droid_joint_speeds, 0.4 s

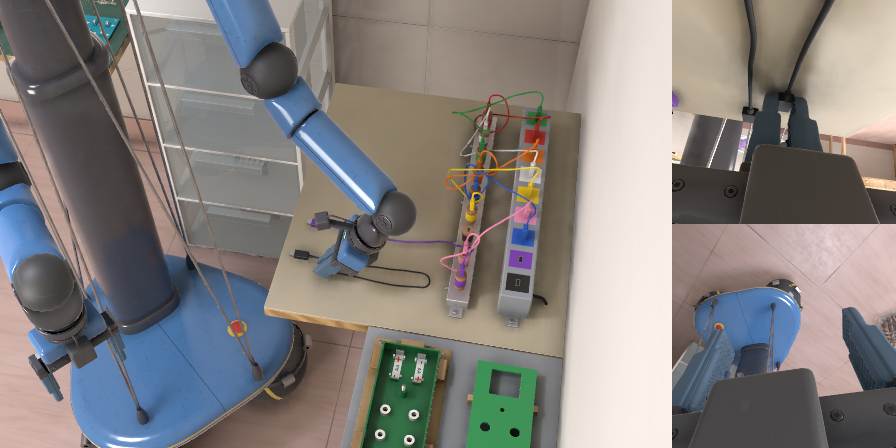R joints 7 4 112 0 -115 -7, 441 -261 221, 0 0 -100, 0 -100 0, 94. L joints 10 17 49 17 -97 27, 392 209 19, -44 -37 -82, 64 -77 0, 11. Torso joints 818. Base. Camera 1222 -356 1387, -51 37 -78, 62 79 -3

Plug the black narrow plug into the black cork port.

[0.00, 0.00, 0.01, 0.00, 0.00, 0.00, 0.00, -0.06, -0.37, 0.90, -0.14, -0.14, 0.16, 1.00, 0.000, 0.000, 0.000, 0.000]
